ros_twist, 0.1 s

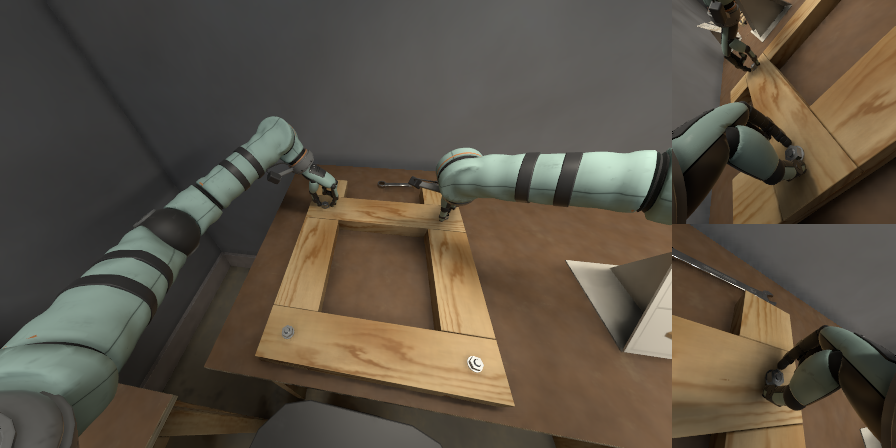R 617 -165 50, 1 0 -100, 86 -52 1, 14, tips 13 21 104, 13 59 105, 5 37 57. L 609 145 50, 0 -1 -100, -7 100 0, 13, tips 14 -22 104, 13 -55 105, 6 -38 53. Base. Camera 172 17 460, 66 16 -74, 19 -98 -4

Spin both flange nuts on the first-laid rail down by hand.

right_twist: {linear: {x: 0.006, y: 0.001, z: 0.007}, angular: {x: 0.03, y: 0.06, z: 0.76}}
right_gripper: {position: 0.019}
right_thumb: {thumb_x: 0.000, thumb_y: 0.000, thumb_z: 0.000}
right_index: {index_x: 0.000, index_y: 0.000, index_z: 0.000}
right_middle: {middle_x: 0.000, middle_y: 0.000, middle_z: 0.000}
left_twist: {linear: {x: 0.002, y: 0.006, z: 0.009}, angular: {x: 0.01, y: 0.01, z: 0.78}}
left_gripper: {position: 0.015}
left_thumb: {thumb_x: 0.000, thumb_y: 0.000, thumb_z: 0.000}
left_index: {index_x: 0.000, index_y: 0.000, index_z: 0.000}
left_middle: {middle_x: 0.000, middle_y: 0.000, middle_z: 0.000}
cmd_vel: {linear: {x: 0.000, y: 0.000}, angular: {z: 0.00}}
